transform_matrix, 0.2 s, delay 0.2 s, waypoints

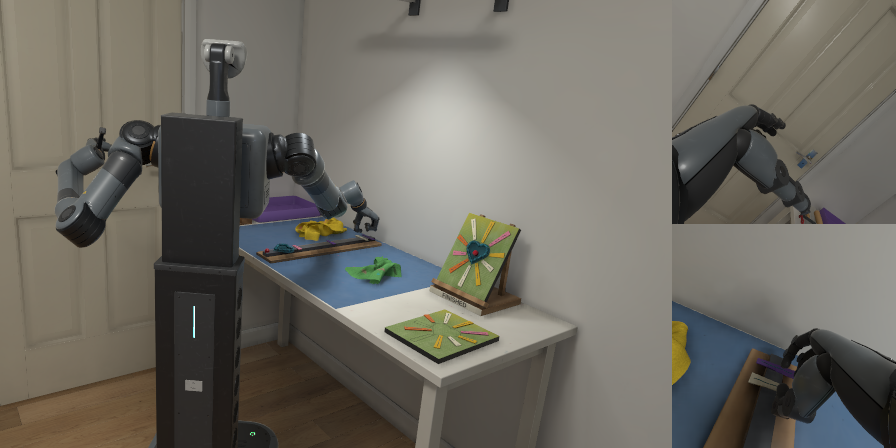R 720 -463 53, 14 8 -99, 47 -88 0, 12, tips 17 27 108, 26 66 109, 6 43 74, -13 40 67. L 365 422 381, 91 -40 -12, -41 -90 -11, 96, tips 17 13 122, 29 -106 123, 6 -107 125, -18 -107 121. Camera -1472 -352 683, 96 0 -27, 3 -100 8
right matrix: 0.871 0.471 0.141 0.720 0.465 -0.882 0.076 -0.463 0.160 -0.001 -0.987 0.053; gripper: 0.012; thumb: 0.017 0.027 0.108; index: 0.026 0.066 0.109; middle: 0.006 0.043 0.074; ring: -0.013 0.040 0.067
left matrix: 0.064 -0.412 0.909 0.365 -0.145 -0.905 -0.400 0.422 0.987 -0.106 -0.118 0.381; gripper: 0.096; thumb: 0.017 0.013 0.122; index: 0.029 -0.106 0.123; middle: 0.006 -0.107 0.125; ring: -0.018 -0.107 0.121

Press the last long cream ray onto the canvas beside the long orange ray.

right matrix: 0.871 0.470 0.143 0.719 0.464 -0.883 0.078 -0.462 0.163 -0.002 -0.987 0.046; thumb: 0.017 0.027 0.107; index: 0.025 0.066 0.109; middle: 0.006 0.044 0.074
left matrix: 0.063 -0.414 0.908 0.366 -0.145 -0.904 -0.402 0.421 0.987 -0.107 -0.117 0.381
